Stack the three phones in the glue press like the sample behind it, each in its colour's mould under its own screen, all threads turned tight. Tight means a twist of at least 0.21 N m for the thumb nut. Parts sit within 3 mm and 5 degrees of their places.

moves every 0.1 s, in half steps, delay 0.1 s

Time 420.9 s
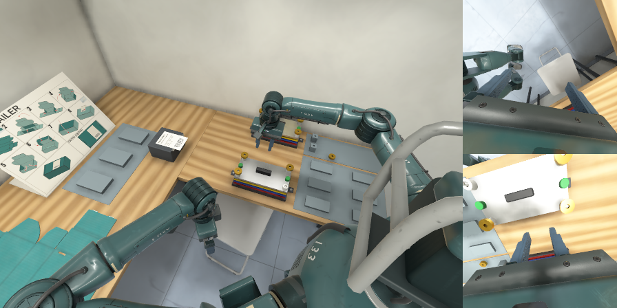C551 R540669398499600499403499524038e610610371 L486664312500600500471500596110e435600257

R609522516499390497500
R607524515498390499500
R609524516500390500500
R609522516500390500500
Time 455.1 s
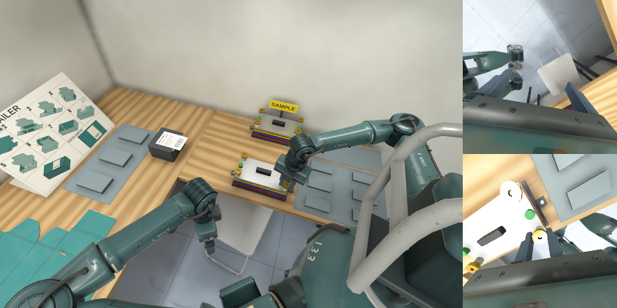C551 R556678360499600497581499441027e629614370 L486664312500600500471500596110e435601257

R498500499498538499500
R498500499498538499500
R498500499498540499500
R498500499498540499500
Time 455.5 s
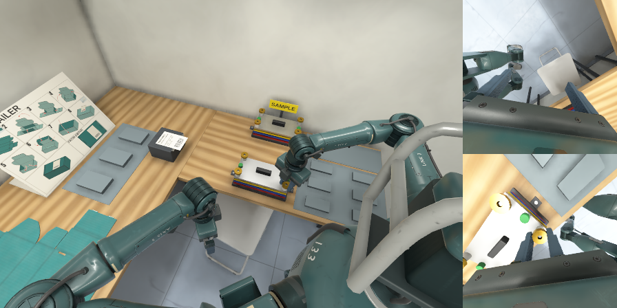C551 R556678359500600497558498418027e629614370 L487664312500600500471500596110e435601257

R498500499498538499500
R498500499498538499500
R498500499498538499500
R498500499498538499500
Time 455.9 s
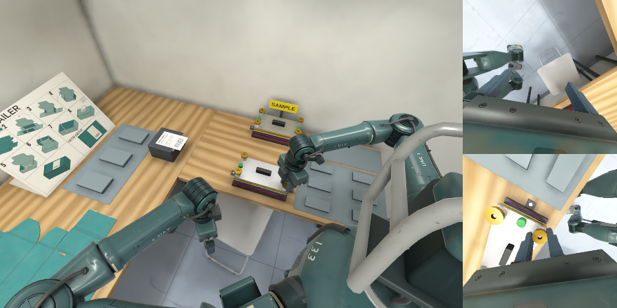C551 R556678359500600497533497406027e629614370 L487664312500600500471500596110e435601256

R498500499498544499500
R498500499498570499500
R498500499498598499500e500492500
R498500499498612499500
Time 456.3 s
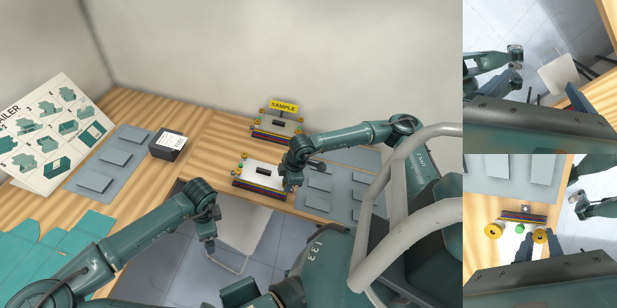C551 R556678359500600497501497400027e629615370 L487664312500600500471500596110e435601257

R498500499498614499500
R500500500498616499500
R500500500500612500500
R500500500500596500500
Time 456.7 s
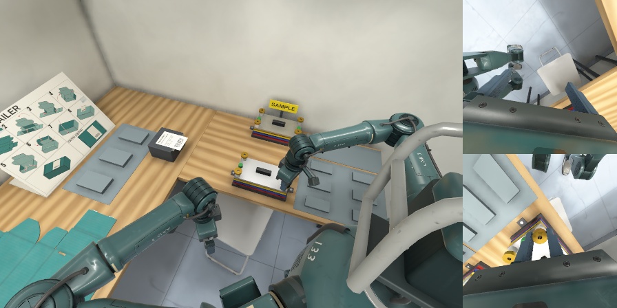C551 R556678359500600497422498438027e629614370 L486664312500600500471500596110e435601256

R500500500498578499500e496496500
R500500500498568499500
R500500500501564498500
R500500500501548498500
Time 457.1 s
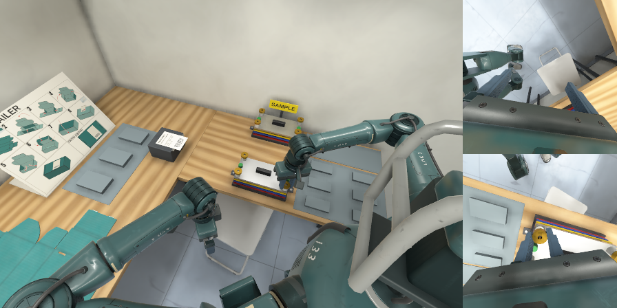C551 R556678359499600497402499483027e629614370 L487664312500600500471500596110e435600257

R500500500498532499500
R500500500500498500500 L500500500
hold
hold
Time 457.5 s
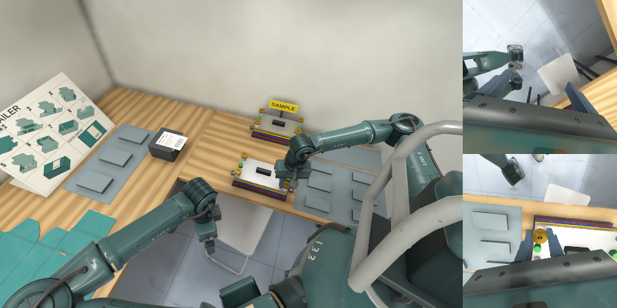C551 R556678359500600497400500502028e629614370 L487664312500600500471500596110e435600257

hold
hold
R500500500500518500500
R500500500500532500500
R500500500500528500500
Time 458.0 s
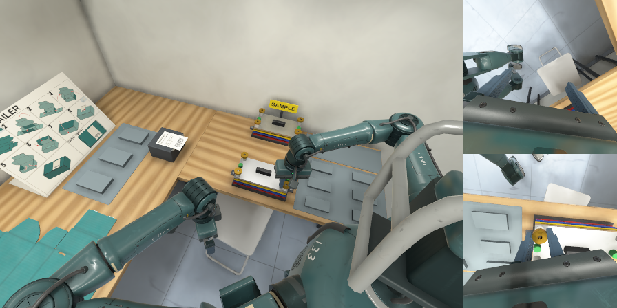C551 R556678359500600497400500505028e629614370 L487664312500600500471500596110e435600257

hold
hold
R500500500500506500510
hold
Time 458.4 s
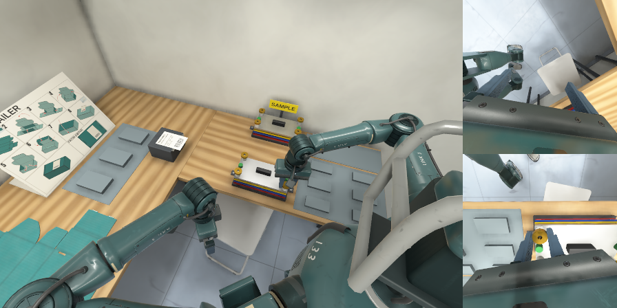C551 R556678359500600497401500512028e629614370 L487664312500600500471500596110e435600257

hold
hold
hold
hold
R500490500500456500504
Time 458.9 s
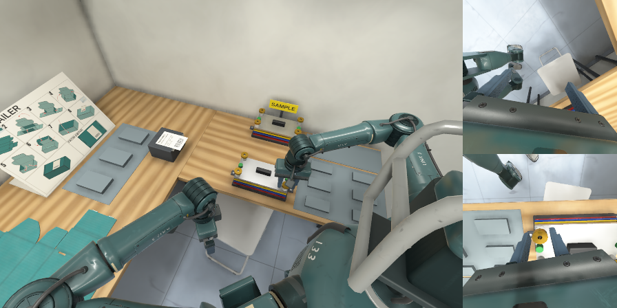C551 R556678359500600497401500515038e629614370 L487664312500600500471500596110e435600257

R501482503500414500500
R503478508500394500500
R506482514500394500500
R508488524499394502500e513494498
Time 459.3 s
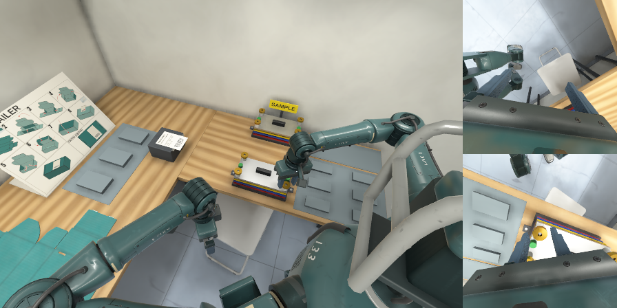C551 R556676360500600497403499476042e629613370 L487664312500600500471500596110e435600257

R511496535499394502500e515496497
R514498543502392501500
R516498547502392501500
R514498546502392501500
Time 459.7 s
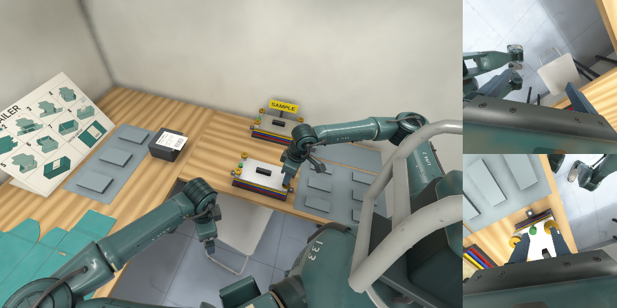C551 R558674367499600497456497410042e632613370 L487664312500600500471500596110e435600257

R514500543500392500500
R512500538501392498500
R510500532500392500500
R509502522502392501500
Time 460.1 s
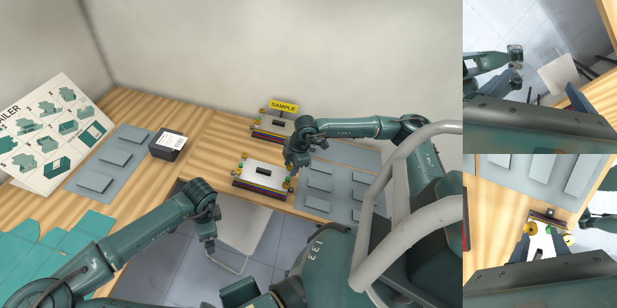C551 R561674376499600498531498405042e635614369 L487664312500600500471500596110e435600257

R505506516502394501500e503502499
R501512507500392500500
R500514504500392500500
R500516500500392500500
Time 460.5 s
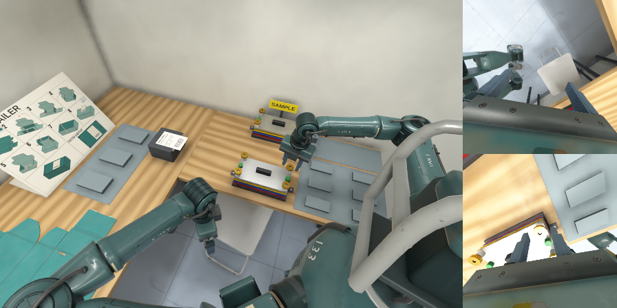C551 R562675379499600498589500454042e636615369 L487664312500600500471500596110e435600257

R500514500500400500500
R500508500500436500500
R500502500
hold
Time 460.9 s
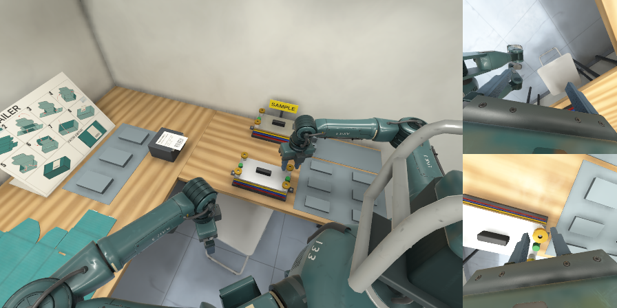C551 R562677380499600498598501518042e636617369 L487664312500600500471500596110e435600257

R500500500500500500500
hold
hold
R500500500500544500478e503492499
R500500500500590500500
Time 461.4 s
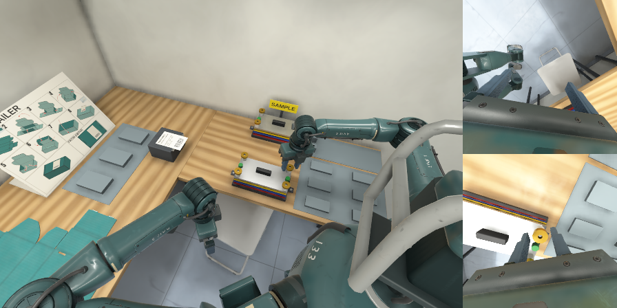C551 R562677380499600498599501517042e636617369 L487664312500600500471500596110e435600257

R500500500500610500500
R500502500500612500500
R498502499500612500500
R498502499500612500500e498496499 Le500502500
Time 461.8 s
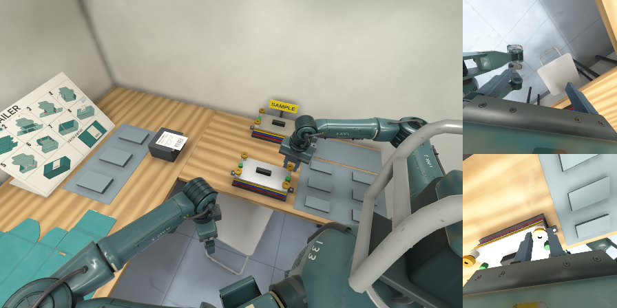C551 R563677380499600498582500442029e636616369 L487664312500600500471500596110e435600257

R498502499500612500500
R498502499500610500500
R498502499500610500500
R497502501500612500500e500498500
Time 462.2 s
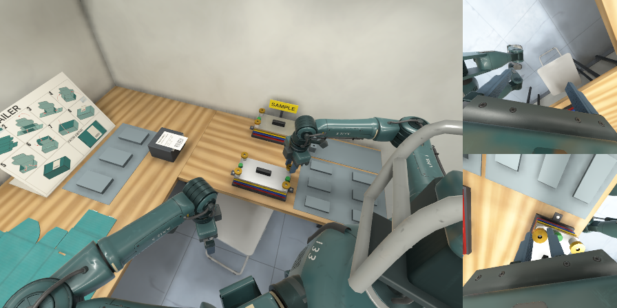C551 R563678379499600498515498401029e636616369 L487664312500600500471500596110e435600257

R497502501500612500500
R497502501500608500500
R497502501500594500500
R497502501500576500500e500494500
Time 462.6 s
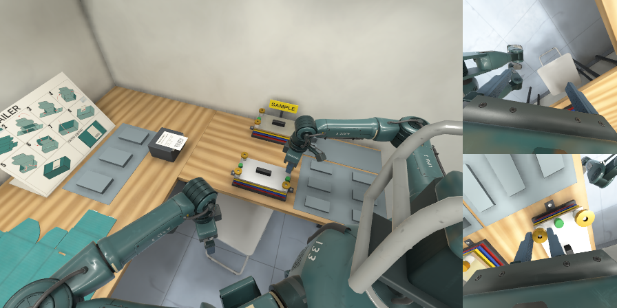C551 R563678379500600498441498419029e636616369 L487664312500600500471500596110e435600257

R497502501500568500500
R497502501500566500500
R497502501500566500500
R499502502500564500500
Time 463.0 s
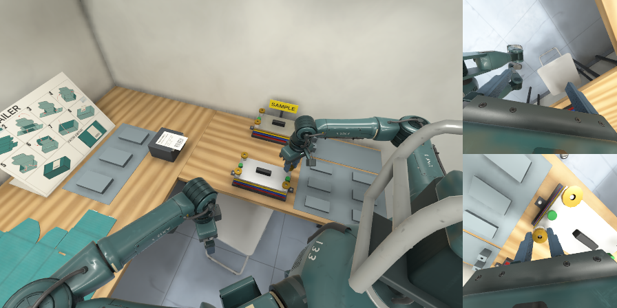C551 R563678379499600498410499457029e636615369 L487664312500600500471500596110e435600257

R499502502500564500500
R499502502500566500500
R499502502502566501500
R499502502500564500500e503494499
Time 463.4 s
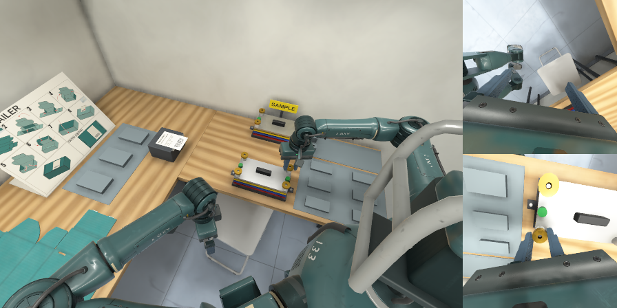C551 R563678379499600498400499503029e636616369 L487664312500600500471500596110e435600257

R499502502500564500500
R499500502500566500500
R499500502500566500500
R500500500500492500500
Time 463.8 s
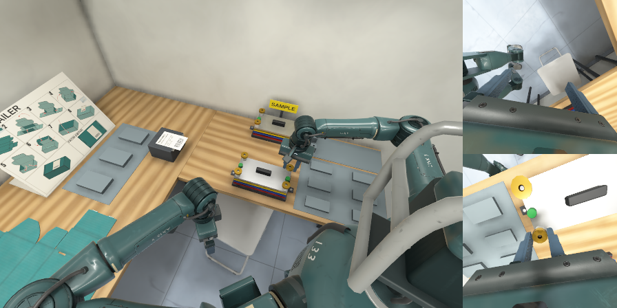C551 R563678379499600498409500542029e635615369 L487664312500600500471500596110e435601257

hold
hold
hold
hold
R500500500500518500500
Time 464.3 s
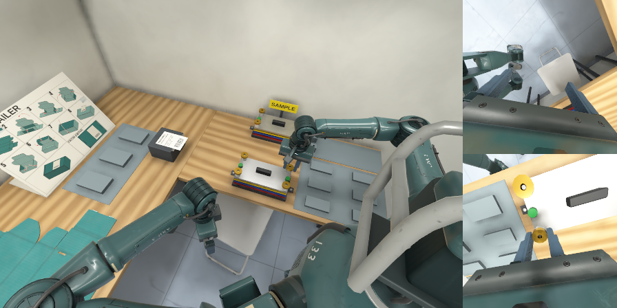C551 R563678379499600498408500539028e636615369 L487664312500600500471500596110e435601257

R500500500500532500500
R500500500500526500500
hold
hold
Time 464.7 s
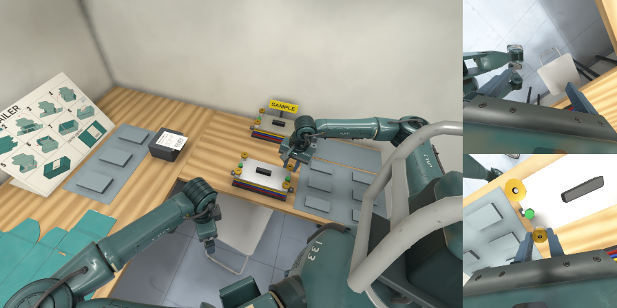C551 R563678379499600498415501552028e636615369 L487664312500600500471500596110e435601257

R500500500500516500500
R500500500500532500500
R500500500500526500500
hold
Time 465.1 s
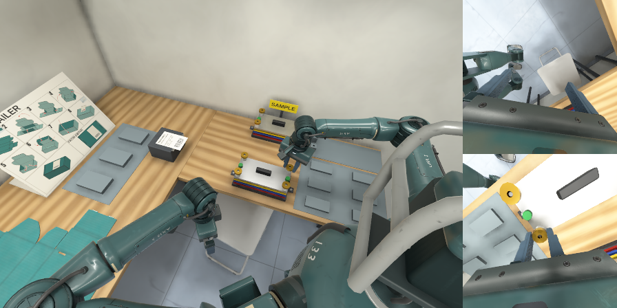C551 R563678379499600498423501564028e636616369 L487664312500600500471500596110e435601257

R500500500500502500490
hold
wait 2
R500500500500516500500
R500500500500532500500e503492499
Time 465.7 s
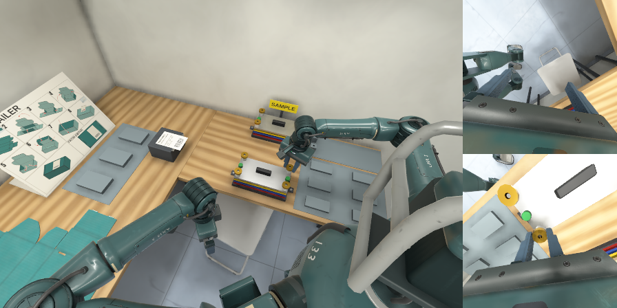C551 R563678379499600498424501565027e636616369 L487664312500600500471500596110e435601257

R500500500500526500500
hold
R500500500
hold
